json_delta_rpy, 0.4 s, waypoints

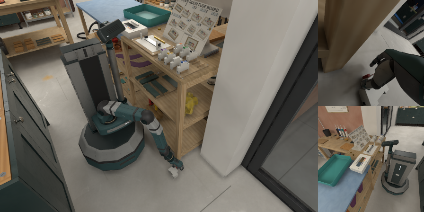R 530 324 31, -1 0 -100, 84 55 -1, 34, tips 15 13 124, 16 80 125, 6 44 74. Base. Camera 1119 -213 1486, -61 39 -68, 56 82 -3

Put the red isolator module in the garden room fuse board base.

{"arm": {"position": {"x": 0.5, "y": -17.6, "z": -10.6}, "rotation": {"roll": 0.1, "pitch": -0.2, "yaw": -1.4}, "grip": 0.36, "thumb": {"thumb_x": 0.0, "thumb_y": -0.6, "thumb_z": 0.0}, "index": {"index_x": 0.0, "index_y": 0.5, "index_z": 0.0}, "middle": {"middle_x": 0.0, "middle_y": 0.0, "middle_z": 0.2}}}
